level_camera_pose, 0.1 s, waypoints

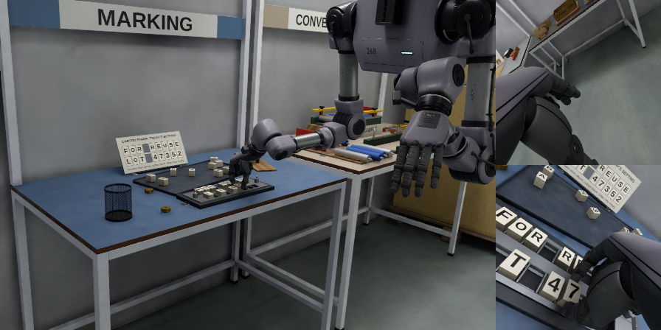R -6 464 1479, 0 100 0, -66 0 75, 13, tips 15 27 124, 22 66 126, 5 45 63, -12 43 56, -28 40 51. L 322 240 838, 0 100 0, 53 1 85, 96, tips 15 12 123, 26 -105 124, 5 -106 125, -16 -106 122, -40 -102 103. Base. Camera 501, 1 26 97, 100 -5 0
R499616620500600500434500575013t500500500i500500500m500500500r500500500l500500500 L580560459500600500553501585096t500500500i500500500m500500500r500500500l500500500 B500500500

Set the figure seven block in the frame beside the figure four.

R499617620500600500435500576000t503512497i499487496r500499500 L581560459500600500553500585096
